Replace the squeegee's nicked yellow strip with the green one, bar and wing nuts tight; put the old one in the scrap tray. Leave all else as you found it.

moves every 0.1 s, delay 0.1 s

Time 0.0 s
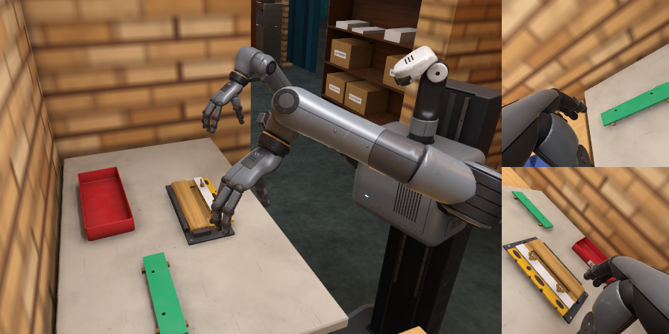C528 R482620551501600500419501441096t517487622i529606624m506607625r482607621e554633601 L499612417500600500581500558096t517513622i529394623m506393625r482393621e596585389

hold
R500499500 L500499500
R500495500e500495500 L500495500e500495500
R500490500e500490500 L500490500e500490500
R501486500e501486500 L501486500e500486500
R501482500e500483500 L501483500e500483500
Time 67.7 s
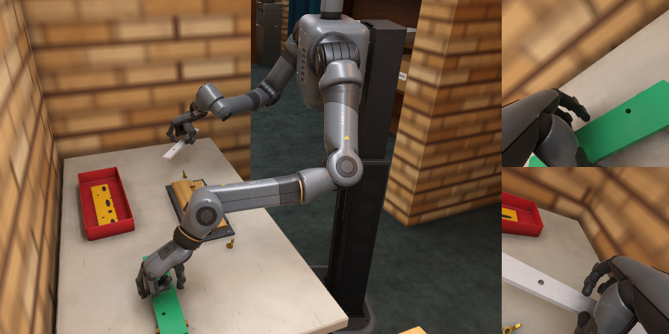C528 R439650582496600500409496541011t517527608i526565609m506545563r486543556e518620643 L453668418498600499586503550044t516495624i527413625m506456575r487460567e557615466

hold
Lt500498500i500505500
Lt500498500i500505500
Lt500498500i500505500
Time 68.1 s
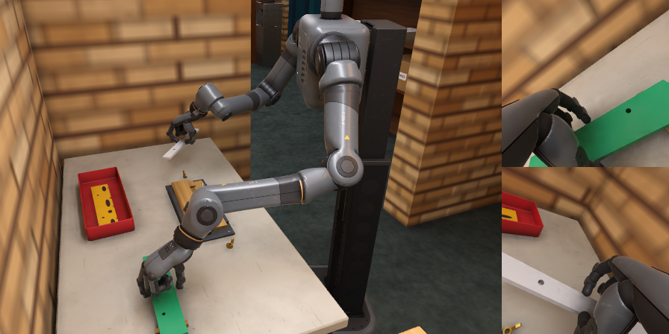C528 R439650582496600500409496541011t517527608i526565609m506545563r486543556e518620643 L453668418498600499586503550038t517492624i527418625m506456575r487460567e558615466

Lt500498500i500501500
Lt500497500i500499500
Lt500497500
Lt500501500i500501500
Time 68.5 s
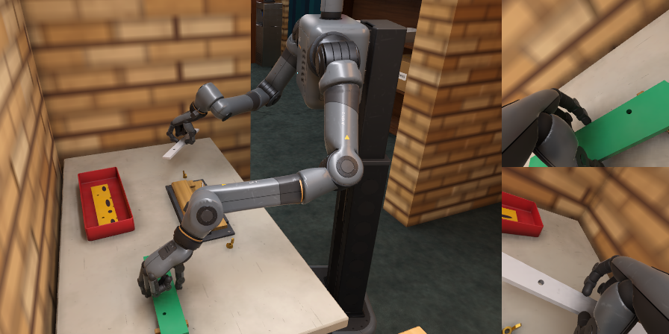C528 R439650582496600500409496541011t517527608i526565609m506545563r486543556e518620643 L453668418498600499586503550035t517490624i526421625m506456575r487460567e558615466

Lt500495500i499508499m500500499r500500499
Lt501488499i499515498m500500497r500500497
Lt501482498i499519496
Lt501482498i499516497m500500497r500500497
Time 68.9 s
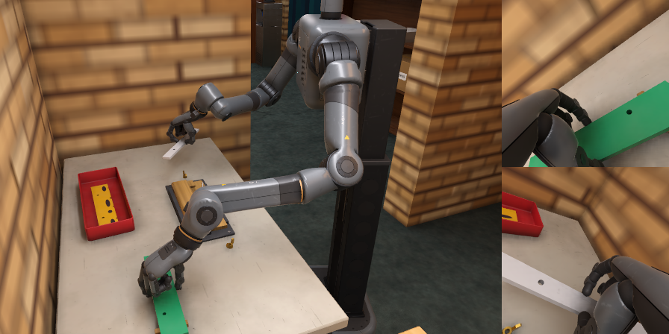C528 R439650582496600500409496541011t517527608i526565609m506545563r486543556e518620643 L453668418498600499586503550032t517489624i526424625m506456573r487460565e558615466

Lt502480497i499519496m500500497r500500497
Lm500500497r500500497
L500498500m500500497r500500497
L500496500m500500497r500500497
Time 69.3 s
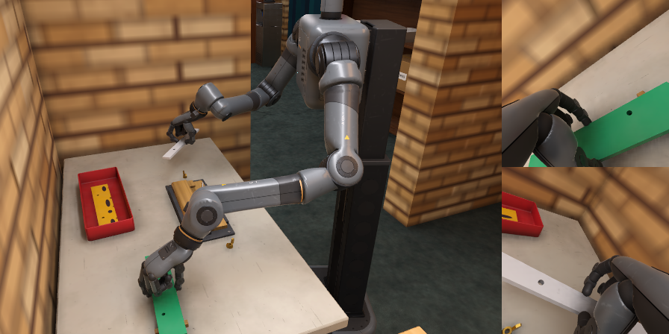C528 R439650582496600500409496541011t517527608i526565609m506545563r486543556e518620643 L453668418498600499586503550031t516488623i526424625m506456570r487460561e558615466

L500492500
L500489500m500500497r500499497
L500484501
L500478501m500500497
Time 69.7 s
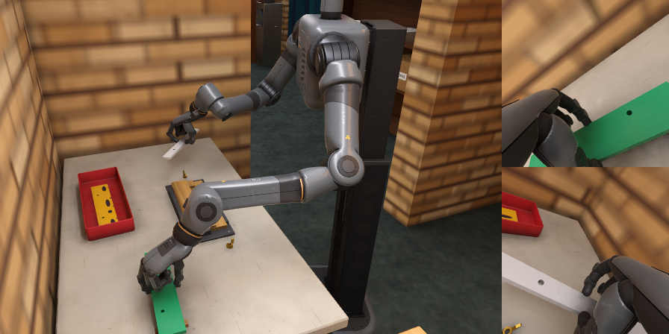C528 R439650582496600500409496541011t517527608i526565609m506545563r486543556e518620643 L453665418498600499586503550031t516488623i526424625m506456566r487459558e558615465

L501474506t504481498m500499498r500499499
L502471517
L504477531
L505489544
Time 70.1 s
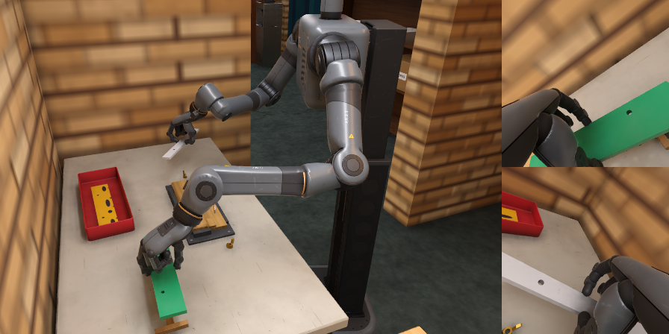C528 R439650582496600500409496541011t517527608i526565609m506545563r486543556e518620643 L453654423497600498586503550032t516488624i526424625m506455564r487458557e560613464

L505498551
L505501553
L505501553e509509515
L505501553e507508515
